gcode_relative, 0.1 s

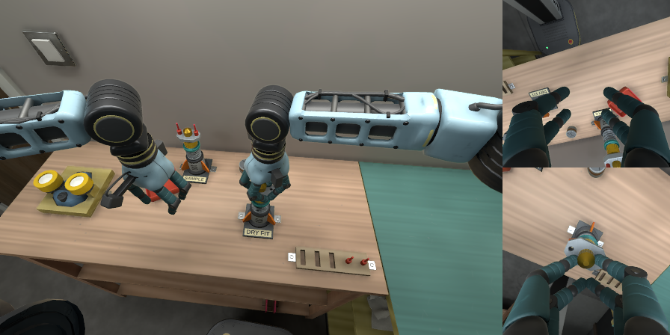R 412 27 1025, 0 0 -100, 51 -86 0, 19, tips 18 -17 131, 19 18 131, -19 6 127, -19 -6 127. L 346 232 1056, 0 0 -100, 23 97 0, 46, tips 19 31 131, 19 -31 131, -19 -31 131, -19 31 131. Base. Camera 128 14 1481, 60 9 -79, 15 -99 0

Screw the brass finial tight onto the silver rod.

T1 G91 G1 X0.9 Y-0.8 Z0.0 A-0.2 B0.0 C3.9 S18.5
T1 M100 (thumb) 0.0 -4.1 1.0
T1 M100 (index) 0.0 6.1 1.5
T1 M100 (middle) 0.0 2.0 0.5
T1 M100 (ring) 0.0 -2.1 0.5
T2 G91 G1 X0.0 Y0.0 Z0.0 A0.0 B0.0 C0.0 S45.6
